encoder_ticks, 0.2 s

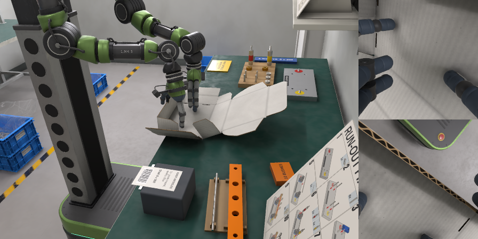R joints -20 -2 87 -20 -76 -112, 414 -93 840, -22 22 -95, -68 66 31, 118, tips 0 -67 146, 12 68 147, -12 68 147. L joints -23 7 73 2 -79 -55, 480 -36 842, 15 -65 -74, -15 73 -67, 55, tips 0 37 146, 12 -35 147, -12 -35 147. Torso joints 776. Base. Camera 781 -1059 1417, -29 81 -51, 95 30 -7
1815,2023,3038,1819,1184,775,118,0,-67,146,12,68,147,-12,68,147,1785,2126,2881,2065,1153,1421,55,0,37,146,12,-35,147,-12,-35,147,776,0,0,2048

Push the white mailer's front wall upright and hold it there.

1824,2031,3017,1836,1190,764,120,0,-74,144,12,68,147,-12,60,149,1791,2102,2933,2062,1133,1416,80,0,62,145,12,-35,147,-12,-35,147,775,0,0,2048
